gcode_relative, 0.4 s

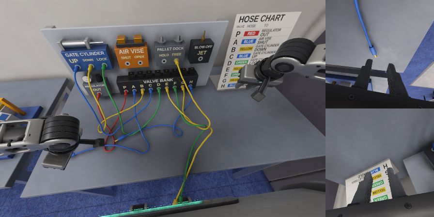R 449 -379 179, 47 -17 -87, 34 94 0, 30. L 284 301 87, 8 50 -86, -99 17 0, 30. Base. Head -7 52. Camera 114 -9 512, 61 -8 -79, -12 -99 0

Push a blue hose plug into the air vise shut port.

T2 G91 G1 X22.5 Y5.3 Z-9.5 A-0.5 B-0.1 C3.7 S30.2
